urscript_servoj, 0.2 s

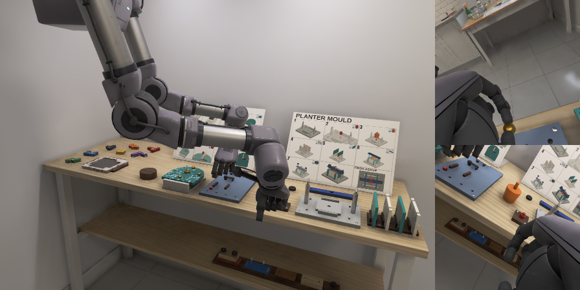R joints 9 -5 73 30 -70 -63, 444 -132 78, -12 4 -99, 53 85 -3, 13, tips 15 27 108, 23 67 110, 5 43 74, -11 40 66, -27 37 59. L joints 11 -3 70 31 -99 -103, 353 164 75, -16 4 -99, 29 96 -1, 2, tips 15 -33 108, 22 -56 109, 5 -45 63, -12 -42 56, -28 -40 51. Torso joints 790. Base. Camera 218 -878 511, 12 95 -28, 99 -12 2
servoj([0.1651, -0.0812, 1.2709, 0.5286, -1.2220, -1.1007]) # right
rq_move(219) # right
set_thumb([0.015, 0.027, 0.108]) # right
set_index([0.023, 0.067, 0.110]) # right
set_middle([0.005, 0.043, 0.074]) # right
set_ring([-0.011, 0.040, 0.066]) # right
set_little([-0.027, 0.037, 0.059]) # right
servoj([0.1886, -0.0499, 1.2130, 0.5377, -1.7277, -1.7982]) # left
rq_move(248) # left
set_thumb([0.015, -0.033, 0.108]) # left
set_index([0.022, -0.056, 0.109]) # left
set_middle([0.005, -0.045, 0.063]) # left
set_ring([-0.012, -0.042, 0.056]) # left
set_little([-0.028, -0.040, 0.051]) # left
set_torso([0.790])
set_base([0.000, 0.000, 0.0000])

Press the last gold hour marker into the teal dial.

servoj([0.1644, -0.0814, 1.2720, 0.5276, -1.2216, -1.1007]) # right
set_thumb([0.015, 0.026, 0.108]) # right
set_middle([0.005, 0.043, 0.073]) # right
set_ring([-0.012, 0.040, 0.065]) # right
set_little([-0.027, 0.037, 0.060]) # right
servoj([0.1616, -0.0522, 1.3416, 0.5481, -1.8204, -1.7418]) # left
rq_move(255) # left
set_thumb([0.016, -0.039, 0.105]) # left
set_index([0.022, -0.050, 0.107]) # left
set_ring([-0.011, -0.041, 0.057]) # left
set_little([-0.027, -0.040, 0.051]) # left
set_base([0.000, 0.000, 0.0004])
